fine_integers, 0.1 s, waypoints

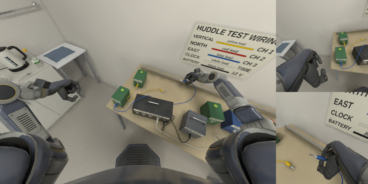R 608 -393 138, 12 41 -91, 96 -27 0, 2, tips 18 34 106, 19 57 108, 7 45 62, -10 43 56, -22 42 50. L 373 297 308, 0 -34 -94, -100 0 0, 9, tips 18 -30 106, 18 -64 108, 6 -43 74, -10 -40 66, -22 -39 60. Base. Camera 106 -2 700, 58 -1 -81, -2 -100 0
60768,-39252,13840,-22635,-17110,-5063,185,1823,3409,10607,1922,5693,10819,681,4495,6209,-979,4291,5559,-2216,4240,5034,37328,29718,30763,20320,-20302,3587,896,1784,-2969,10624,1753,-6401,10820,639,-4329,7391,-994,-4037,6597,-2155,-3924,5951,0,0,0

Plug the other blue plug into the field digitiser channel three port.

60781,-39236,13844,-22742,-16917,-5112,0,1918,4240,10191,2050,4865,10375,679,4496,6195,-997,4324,5637,-2183,4248,5019,37294,29731,30771,20389,-20249,3662,990,1779,-2965,10625,1745,-6370,10815,636,-4377,7349,-990,-4004,6589,-2116,-3883,5893,-2703,5305,-783
